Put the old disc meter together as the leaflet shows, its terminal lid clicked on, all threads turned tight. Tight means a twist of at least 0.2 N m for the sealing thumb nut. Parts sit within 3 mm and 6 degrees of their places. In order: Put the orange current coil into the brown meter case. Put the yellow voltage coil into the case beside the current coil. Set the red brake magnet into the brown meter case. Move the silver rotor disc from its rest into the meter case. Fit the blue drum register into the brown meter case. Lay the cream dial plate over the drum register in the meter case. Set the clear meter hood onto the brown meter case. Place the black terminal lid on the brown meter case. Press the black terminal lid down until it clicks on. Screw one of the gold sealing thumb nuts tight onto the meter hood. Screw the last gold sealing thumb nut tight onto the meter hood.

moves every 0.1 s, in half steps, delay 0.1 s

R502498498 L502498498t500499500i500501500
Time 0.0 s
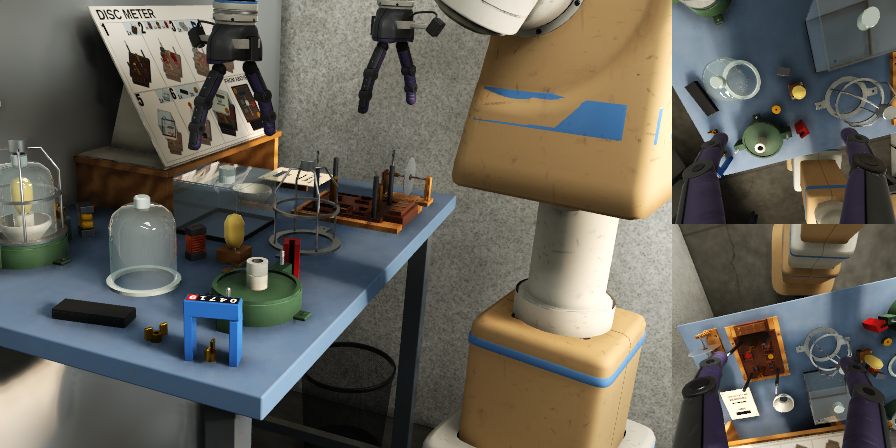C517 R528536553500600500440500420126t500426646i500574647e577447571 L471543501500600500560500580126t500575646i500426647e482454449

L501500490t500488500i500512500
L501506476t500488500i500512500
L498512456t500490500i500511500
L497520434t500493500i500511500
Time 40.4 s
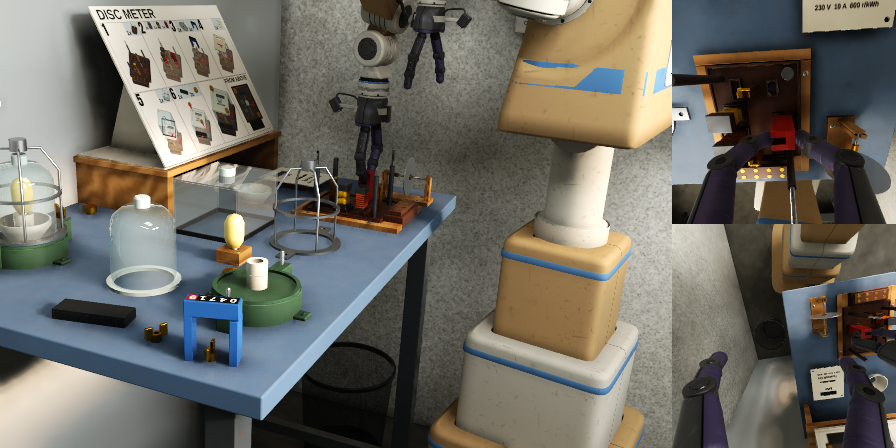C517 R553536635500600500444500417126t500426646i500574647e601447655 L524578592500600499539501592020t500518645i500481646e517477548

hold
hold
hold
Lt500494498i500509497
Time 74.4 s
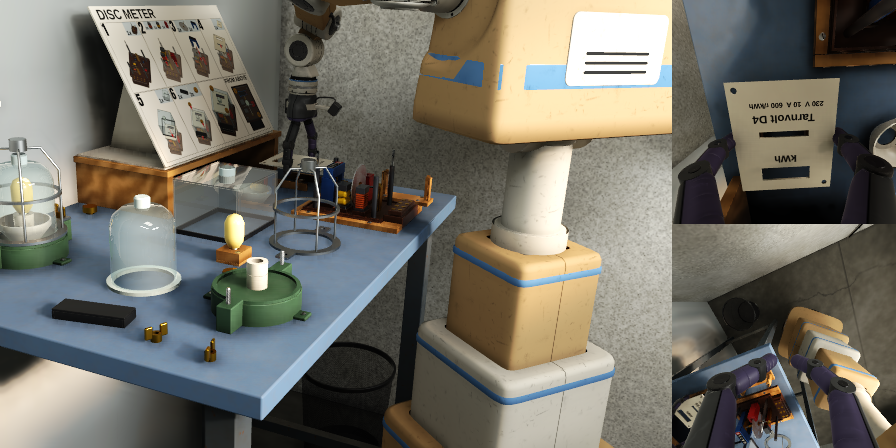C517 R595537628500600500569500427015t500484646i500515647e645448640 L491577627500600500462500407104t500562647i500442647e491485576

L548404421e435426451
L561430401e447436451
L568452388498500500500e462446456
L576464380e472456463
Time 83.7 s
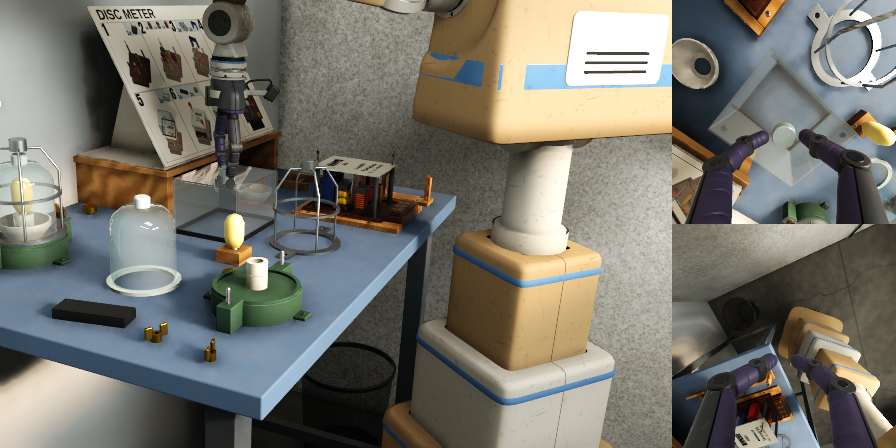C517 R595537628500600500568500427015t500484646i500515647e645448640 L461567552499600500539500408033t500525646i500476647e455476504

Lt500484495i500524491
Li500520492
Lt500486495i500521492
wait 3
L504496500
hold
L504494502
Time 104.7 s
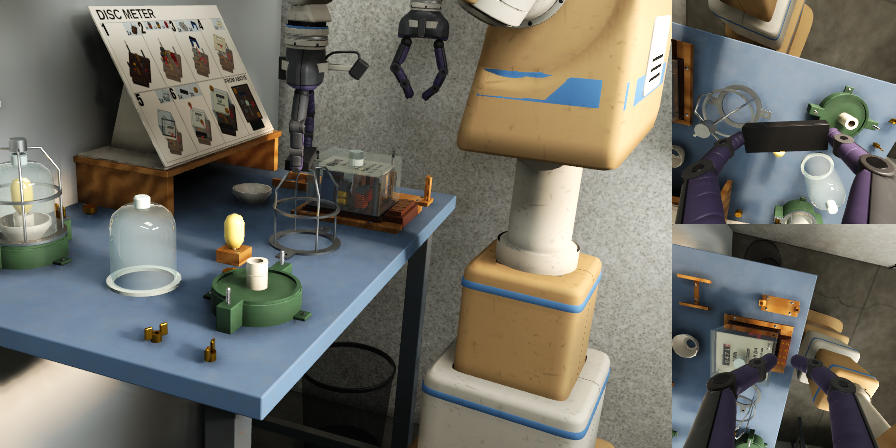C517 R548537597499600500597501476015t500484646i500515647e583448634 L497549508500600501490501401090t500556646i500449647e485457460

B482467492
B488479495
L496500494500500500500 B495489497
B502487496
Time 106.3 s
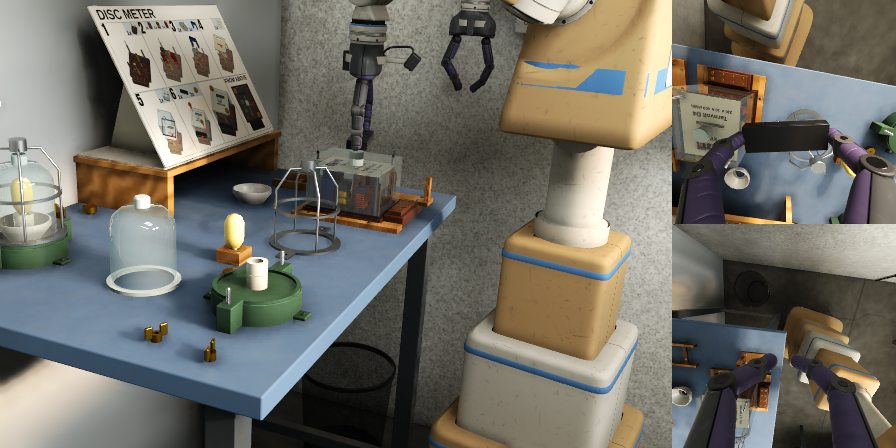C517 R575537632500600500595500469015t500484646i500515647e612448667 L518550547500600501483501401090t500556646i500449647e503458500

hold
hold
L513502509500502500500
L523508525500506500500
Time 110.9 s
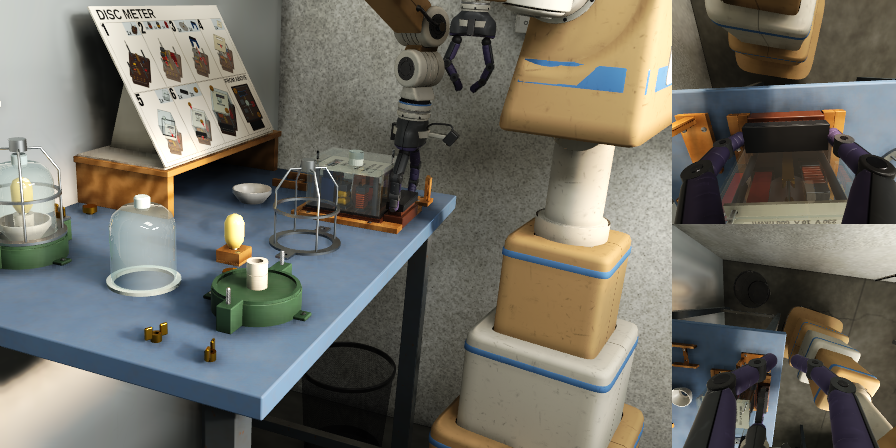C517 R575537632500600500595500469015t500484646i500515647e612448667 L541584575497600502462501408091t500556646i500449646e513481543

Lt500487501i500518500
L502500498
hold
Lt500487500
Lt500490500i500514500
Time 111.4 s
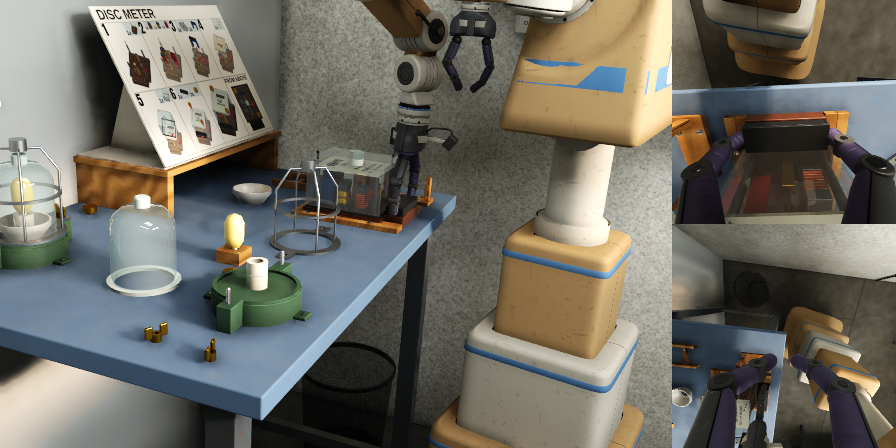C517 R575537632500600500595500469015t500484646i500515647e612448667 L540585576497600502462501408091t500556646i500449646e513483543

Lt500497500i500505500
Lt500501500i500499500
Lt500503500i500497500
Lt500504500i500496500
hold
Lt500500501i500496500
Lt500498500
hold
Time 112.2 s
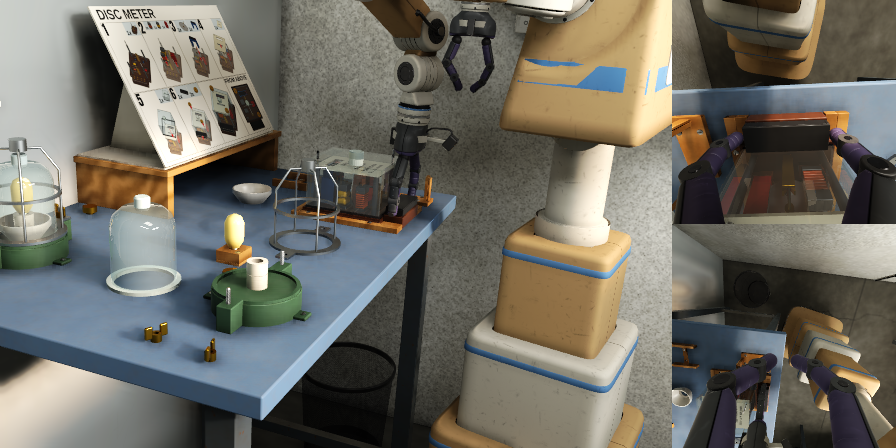C517 R575537632500600500595500469015t500484646i500515647e612448667 L540585576497600502462501408101t500560646i500443647e513483543

L500490496498500498500
L500482494498500496500t500499500
L498478496498500496500
L500480496498500496500
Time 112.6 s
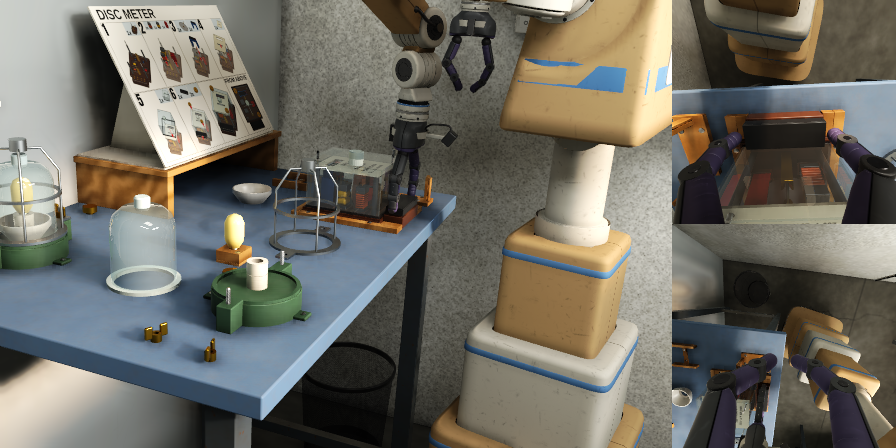C517 R575537632500600500595500469015t500484646i500515647e612448667 L540583575498600501462500408100t500558646i500442647e513482543

L500484498
hold
hold
Lt500494500i500506500
Lt500488500i500512500
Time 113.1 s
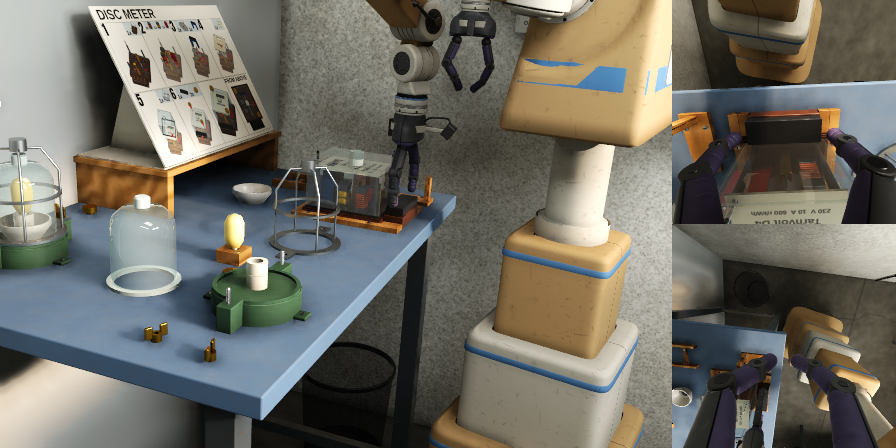C517 R575537632500600500595500469015t500484646i500515647e612448667 L540581575500600500462500408099t500558646i500443647e512480542

Li500512500
Lt500493500i500505500
Lt500496500i500505500
Lt500496500i500504500
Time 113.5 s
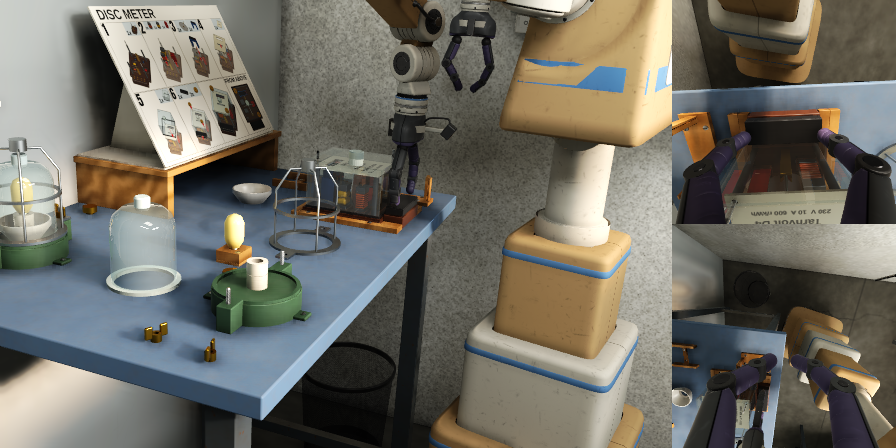C517 R575537632500600500595500469015t500484646i500515647e612448667 L540581575500600500462500408076t500546646i500454646e512480542

Lt500499500i500513499
Li500502500
Lt500492499i500510499
L500504498t500499500i500496501
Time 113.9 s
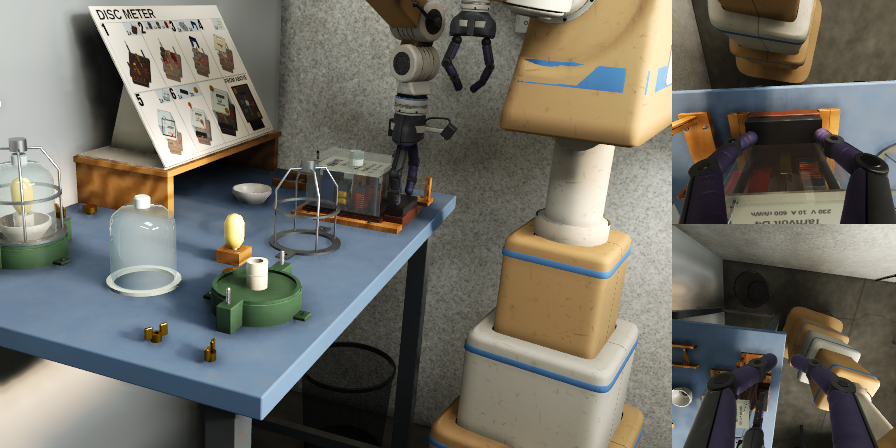C517 R575537632500600500595500469015t500484646i500515647e612448667 L540581575500600500462500408066t500544646i500462646e512480542

L500510498
L502514498
L502520496
L500526496i500492501
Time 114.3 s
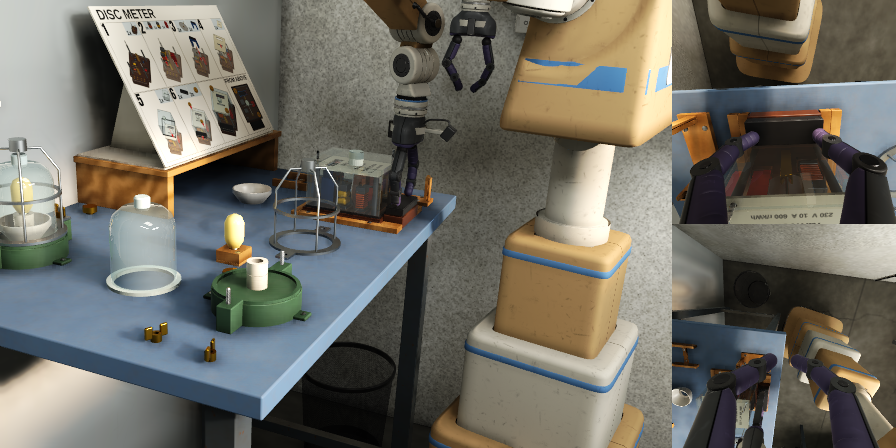C517 R575537632500600500595500469015t500484646i500515647e612448667 L540582575500600501462500408061t500542646i500464646e512481542

L500532494i500491501
Lt500501501i500489502
L500530494i500488503
L498498498t500498502i500490504
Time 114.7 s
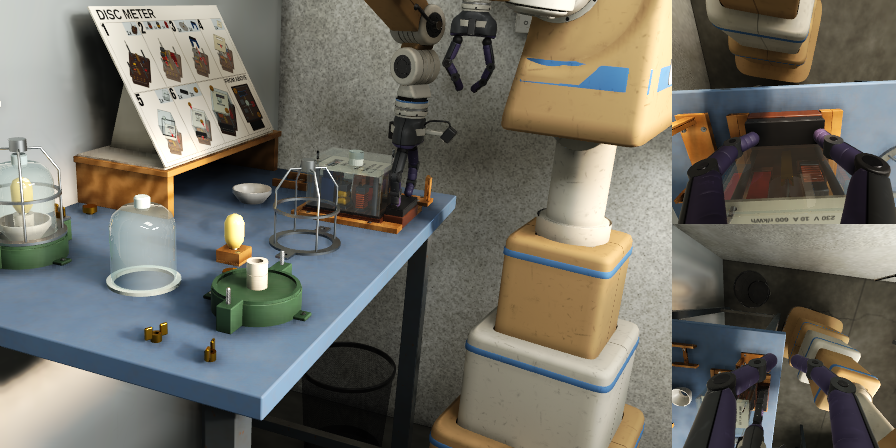C517 R575537632499600500595501469015t500484646i500515647e612448667 L540583575499600500462499408062t500542645i500464644e512481542

L500498498500500500500
L500502500t500498501i500490503
Li500496501
Lt500500499i500497501
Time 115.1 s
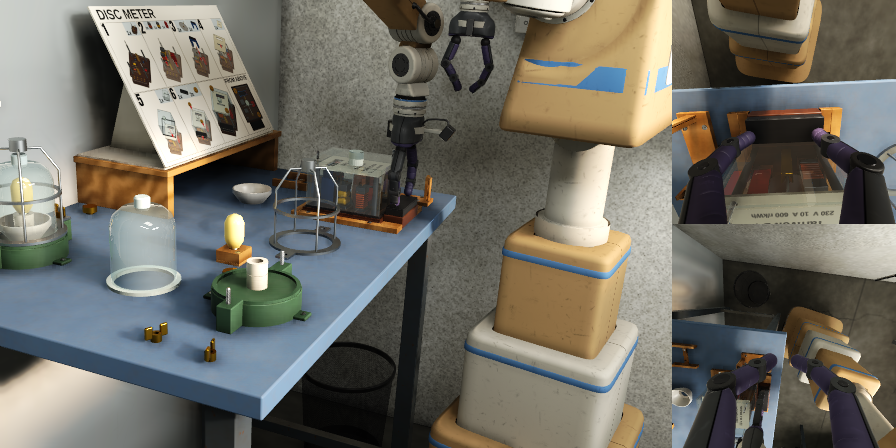C517 R575537632500600500595500469015t500484646i500515647e612448667 L540582575500600500462500408065t500540647i500458647e512481542

L504502496t500500499
L502500496i500498501
L502498496
L502496496i500499500
L504496496t500503500i500497500
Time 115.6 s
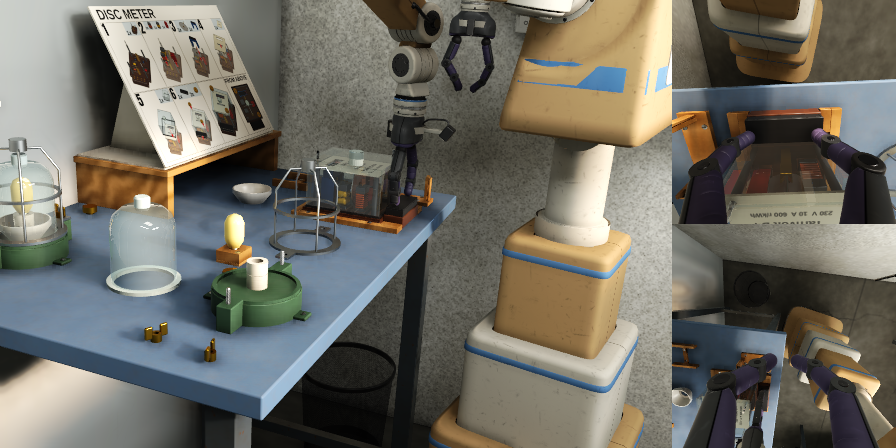C517 R575537632500600500595500469015t500484646i500515647e612448667 L540582575500600500462500408066t500540646i500458647e512481542

L506494496498500500500
Lt500513500i500489499
Lt500516500i500486499
Li500489499
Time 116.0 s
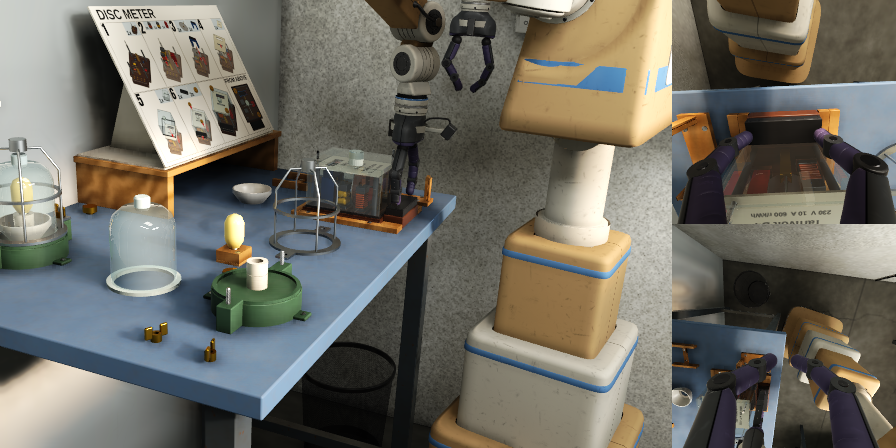C517 R575537632500600500595500469015t500484646i500515647e612448667 L540581575500600499462499408075t500545646i500453647e512480542

hold
hold
hold
hold
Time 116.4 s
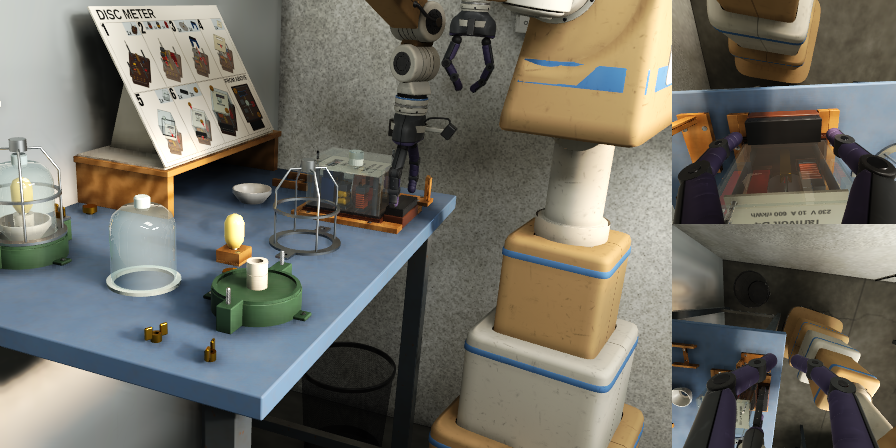C517 R575537632500600500595500469015t500484646i500515647e612448667 L540581575500600499462499408098t500558646i500443646e512480542

hold
L502502498
L502508498
L502514498
L500516496
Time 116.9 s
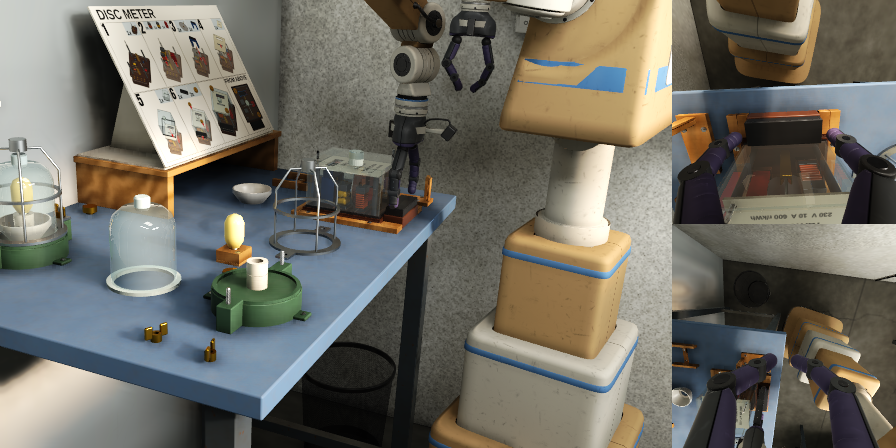C517 R575537632500600500595500469015t500484646i500515647e612448667 L540582575500600499462499408098t500558646i500443646e512481542

L500514496
hold
hold
hold
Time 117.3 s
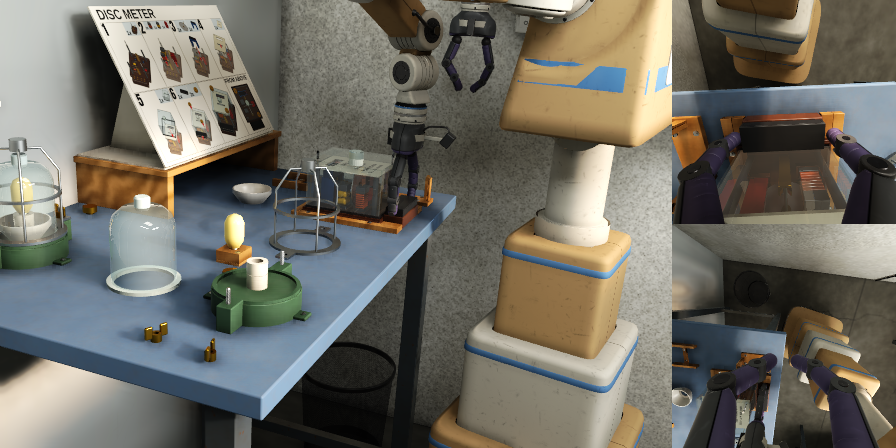C517 R575537632500600500595500469015t500484646i500515647e612448667 L540585575500600499462499408098t500558646i500443646e512483542

Lt500497500i500503500
Lt500493501i500509501
Lt500498500i500502500
Lt500496500i500507501
Lt500496500i500508501
Lt500495501
L502496498i500509501
L502494498t500495500
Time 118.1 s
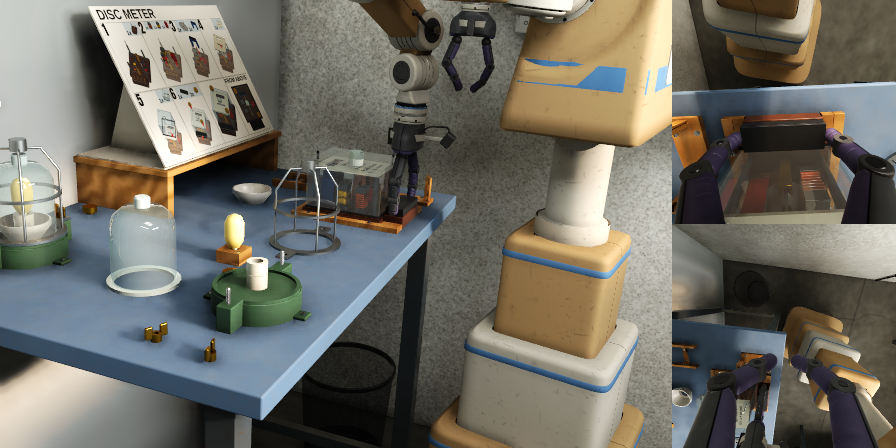C517 R575537632500600500595500469015t500484646i500515647e612448667 L540585575500600499462499408092t500554646i500445647e512483542

L502492498
L502490498
L502490498
hold
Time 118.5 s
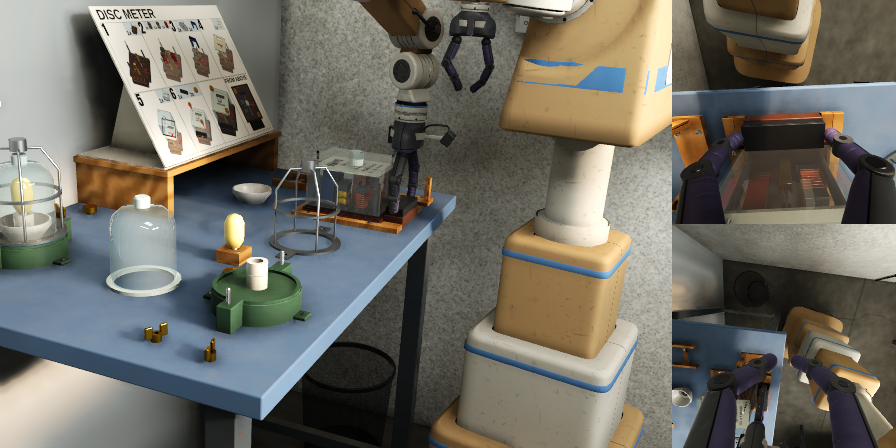C517 R575537632500600500595500469015t500484646i500515647e612448667 L540584575500600499462499408092t500554646i500446647e512483542

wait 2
Lt500496500i500506500
Lt500499500i500502500
Lt500501500i500499500
Lt500503500i500497500
Lt500503500i500497500
hold
Lt500502500
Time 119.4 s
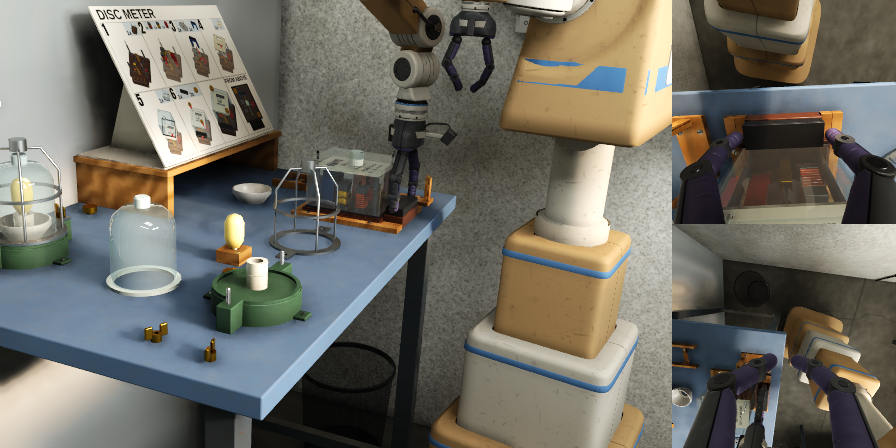C517 R575537632500600500595500469015t500484646i500515647e612448667 L540584575500600499462499408099t500558646i500442647e512482542

hold
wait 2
L500480498i500499500
L500458498
L500426496500498500500
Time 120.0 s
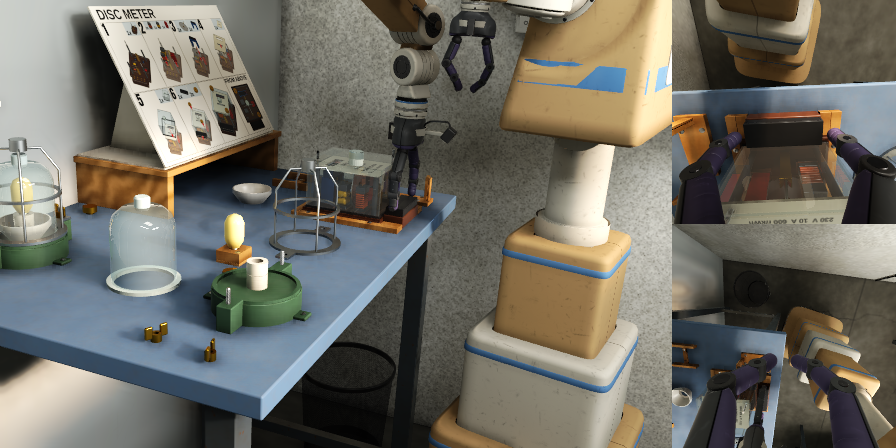C517 R575537632500600500595500469015t500484646i500515647e612448667 L540580575500600499462499408100t500559646i500442647e512480542

L495404490500494500500e495428476
L485388477500486500500e490416456
L470384462500474500500t500494500i500505500e483418433
L453402440500458500500t500488500i500511500e473436407
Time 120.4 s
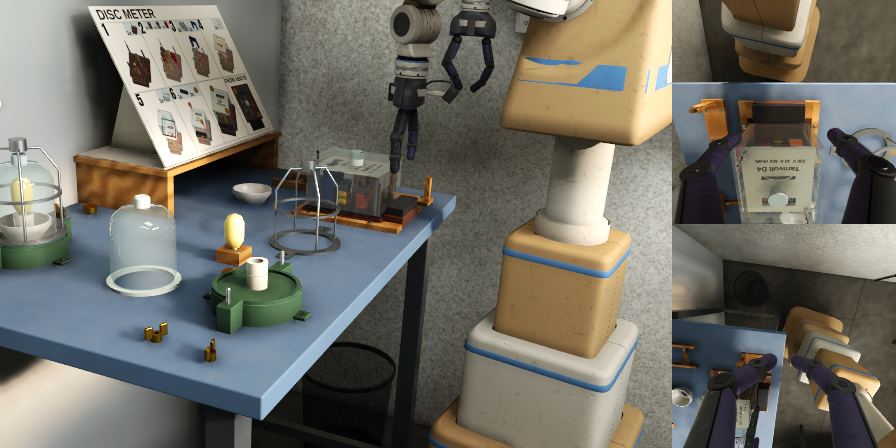C517 R575537632500600500595500469015t500484646i500515647e612448667 L538562572499600500468500405100t500559646i500442647e511468537

L436424421500444498500t500489500e470454389
L425454408498434498500t500493500i500511500
L419476400498428500500t500496500i500511500e478486379
L417494398498424500500t500496500i500511500e485492375
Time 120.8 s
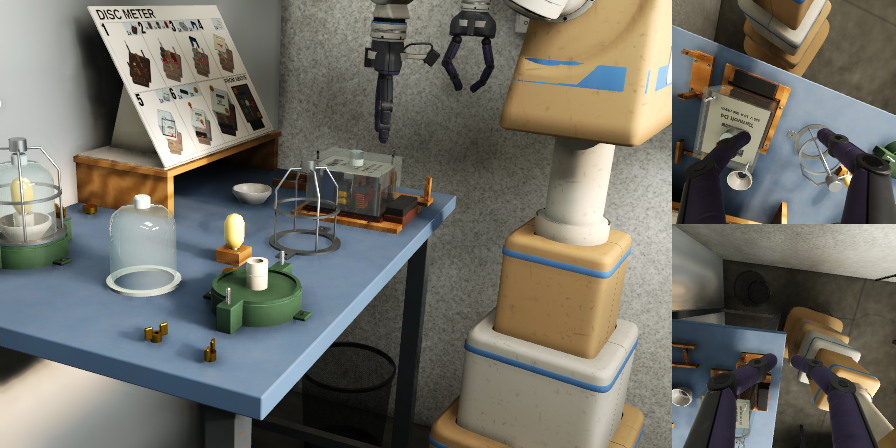C517 R575537632500600500595500469015t500484646i500515647e612448667 L524549556500600500508500400075t500546646i500455647e505458515

L417498398500424500500t500494500i500511500e494506376
L417502398500426500500t500493500i500512500e500518384
L417502400498426502500t500489500i500505500
L419502400498426502500t500488500i500506500
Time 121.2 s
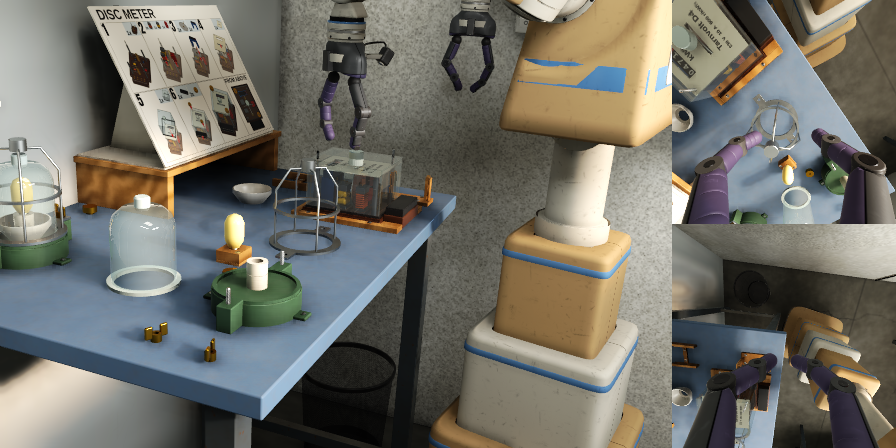C517 R575537632500600500595500469015t500484646i500515647e612448667 L507549535501600500558500418054t500539646i500468647e503459488

L419502402498426502500t500497500i500506499
L417502398498426502500t500496500i500503500
L417504400498426502500t500496499i500505499
L421516404498428502500t500491498i500510497e516524455
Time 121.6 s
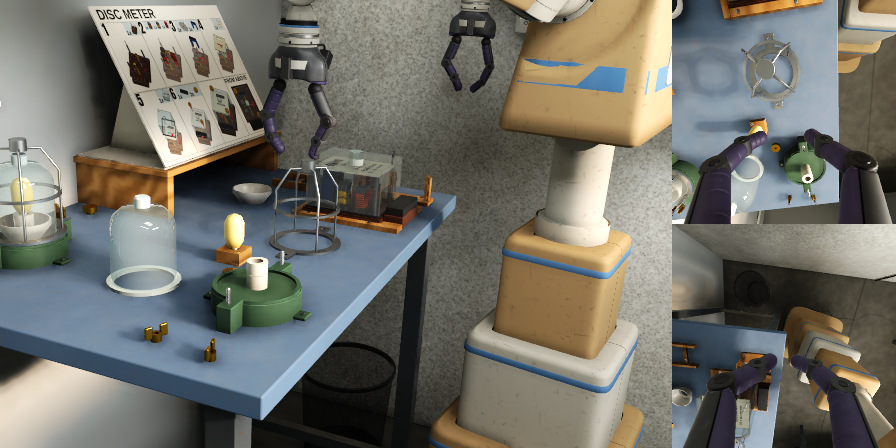C517 R575537632500600500595500469015t500484646i500515647e612448667 L490550515501600501591499459041t500531646i500473647e507465469

L423532410498432502500t500499500i500499500
L434560423498442502500
L447586437496454502500
L466598460496470504500
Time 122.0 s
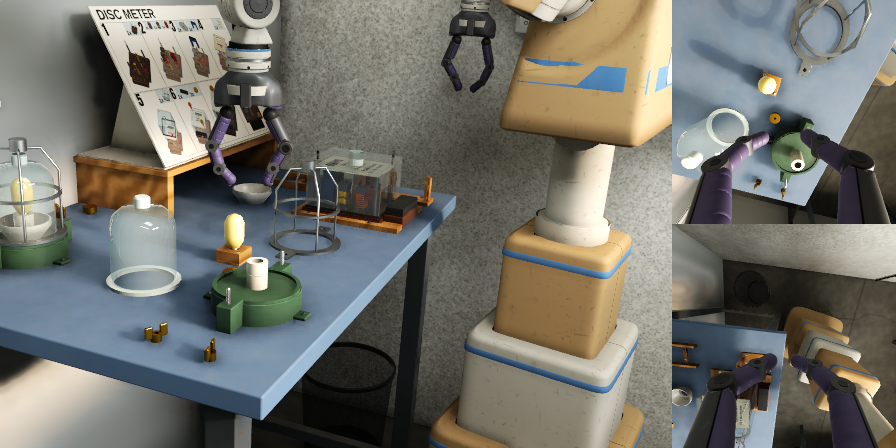C517 R575537632500600500595500469015t500484646i500515647e612448667 L475560498502600501600498503037t500528646i500474646e509472461

L481596479498484504500e487554511
L496572494e490550507
L502550498e494540506
L502522502
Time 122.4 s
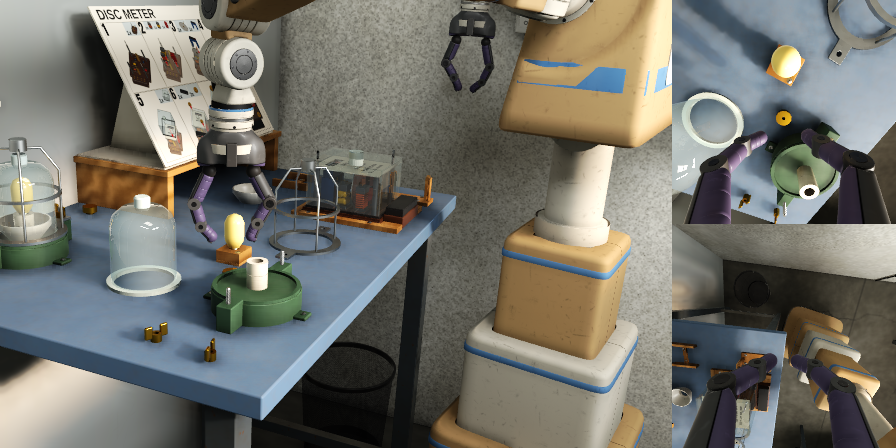C517 R574537632500600500595500469015t500484646i500515647e612448667 L471578493501600500599499514039t500528646i500473647e507483462

L502508502
hold
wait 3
L504496502
L504494504
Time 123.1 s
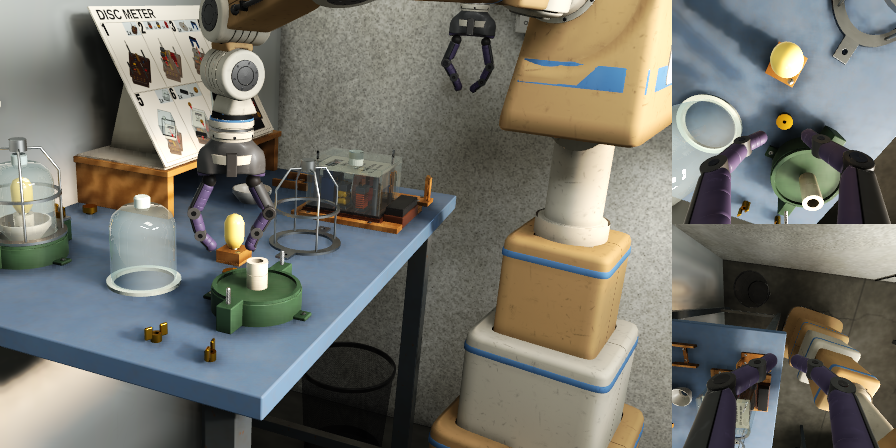C517 R575537632500600500595500469015t500484646i500515647e612448667 L471580493500600500599500513039t500528646i500473647e507484462

hold
L504496502
hold
hold
L504510502
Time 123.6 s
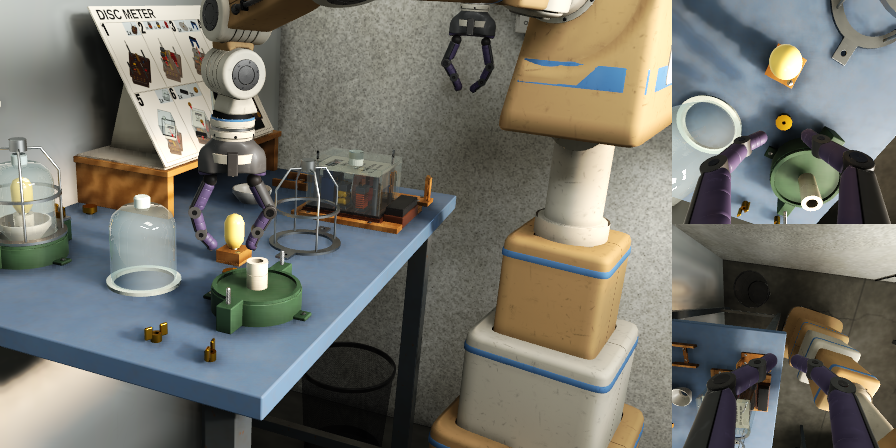C517 R575537632500600500595500469015t500484646i500515647e612448667 L471580493500600500599500513039t500528646i500473647e507484462

L504526502
L502536502
L502540500
L502534500
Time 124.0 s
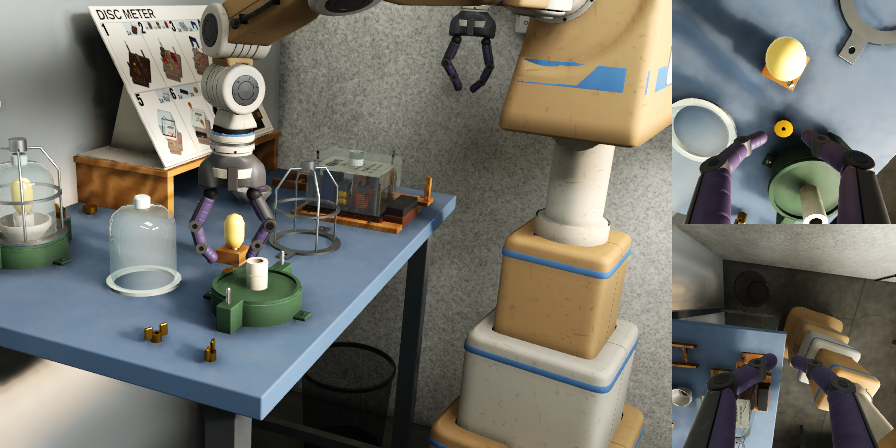C517 R575537632500600500595500469015t500484646i500515647e612448667 L471587494500600500599500513039t500528646i500473647e506487464

L504528500
L504514502
hold
Li500499500
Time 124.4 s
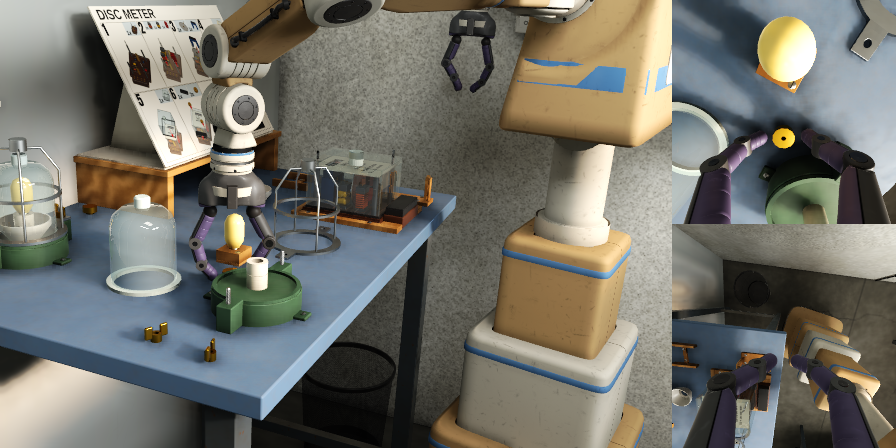C517 R575537632500600500595500469015t500484646i500515647e612448667 L471591494500600500599500513039t500528646i500473647e505489465

L502498500t500494500i500506500
Lt500488500i500512500
Lt500489500
Lt500497499i500506499
Lt500494497i500510496
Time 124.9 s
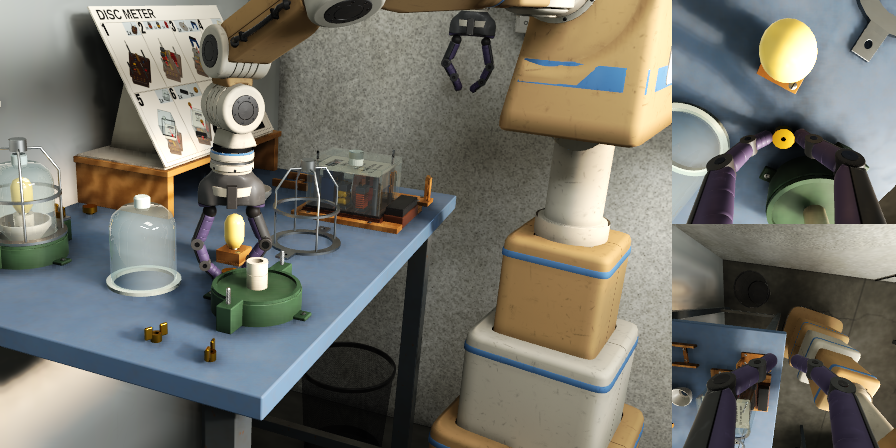C517 R575537632500600500595500469015t500484646i500515647e612448667 L471591494500600500599500513022t500519646i500480647e505489465

Lt500490496i500516494
Li500514495
Lt500490497i500514495
hold
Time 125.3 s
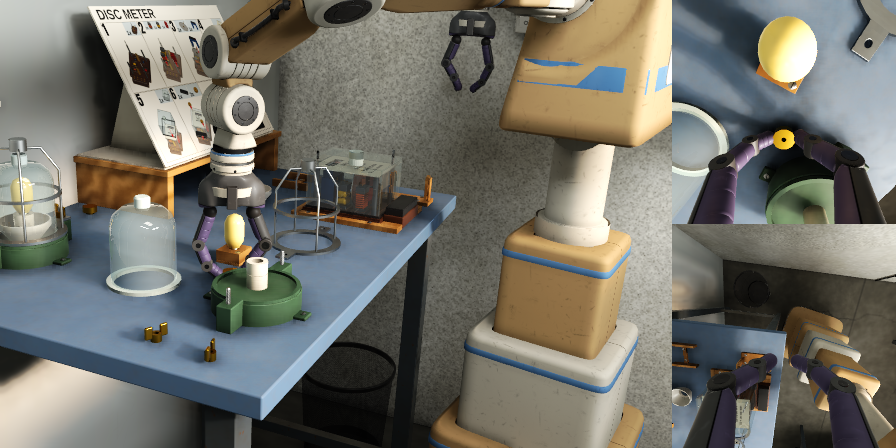C517 R575537632500600500595500469015t500484646i500515647e612448667 L471591494500600500599500513019t500518645i500482646e505489465

hold
L504476500
L504454500
L502422502
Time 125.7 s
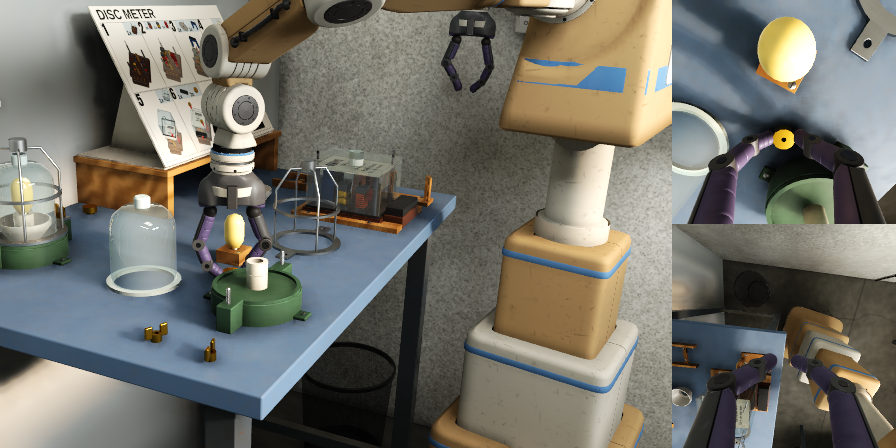C517 R574537632500600500595500469015t500484646i500515647e612448667 L471589494500600500599500513019t500518646i500482646e506487464

L504396504
L509376514500502500500e509452487
L513370527500508500500e504446500
L523378551498516500500e495436522
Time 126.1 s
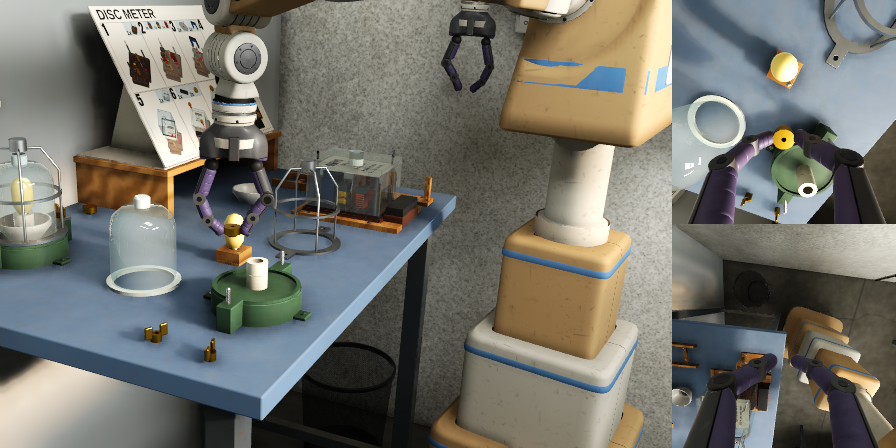C517 R575537632500600500595500469015t500484646i500515647e612448667 L472571495499600500599501513019t500518646i500482646e508481460

L532392576498524498500e490424541
L543420598498530498500e483428563
L548446612500534498500e480444577
L552468621500538498500e476460587
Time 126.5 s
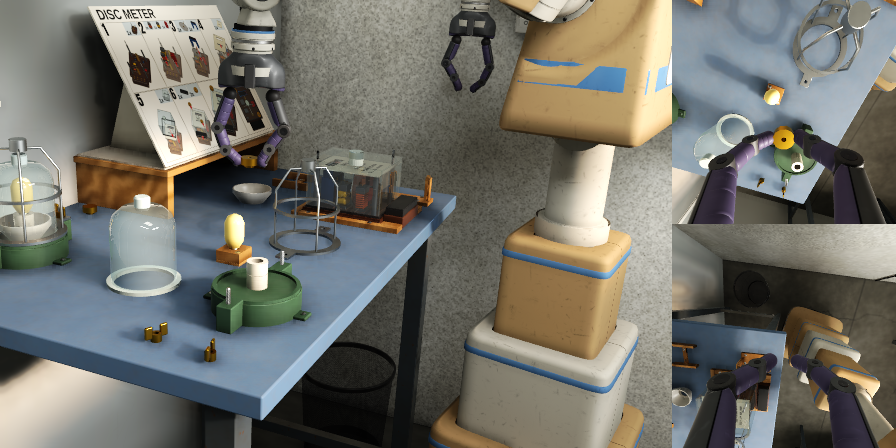C517 R575537632500600500595500469015t500484646i500515647e612448667 L477550508499600500600501498019t500518646i500482646e507468466

L556482623500540498500e479470595
L563490625500542500500e481476603
L568492623500542500500e487482605
L574492618502540498500e495484604
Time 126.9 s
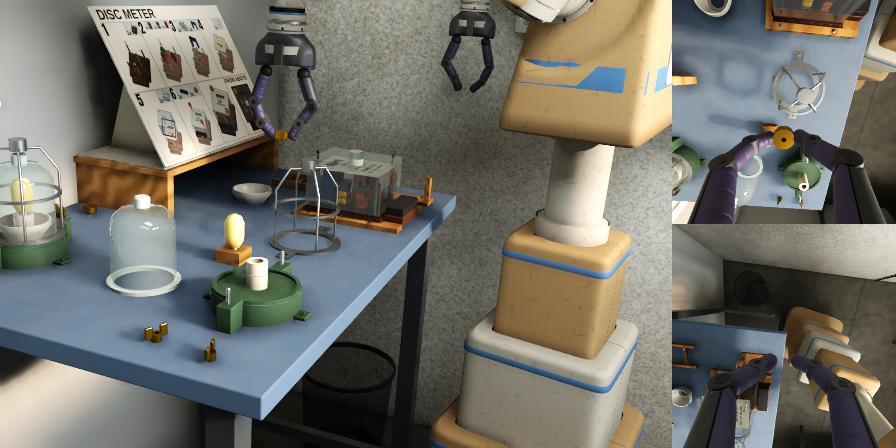C517 R574537632500600500595500469015t500484646i500515647e612448667 L488546533499600499596500471019t500518646i500482646e503461485

L578492612502540498500e503486604
L584492608502540500500e511488606
L589494604502540500500e519490605
L595494599502540500500
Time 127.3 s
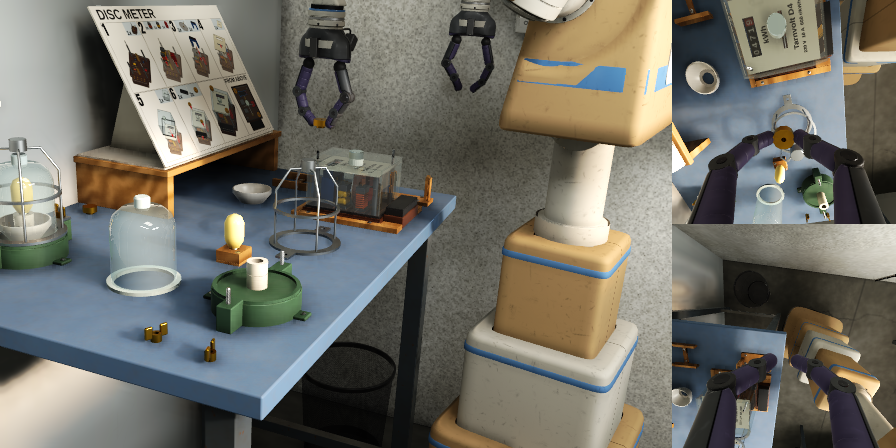C517 R575537632500600500595500469015t500484646i500515647e612448667 L503545556499600499583500445019t500518646i500482646e504457506

L595494595502538498500
L599494595500540498500
L595498589500538500500
L584520578502534500500e551508589
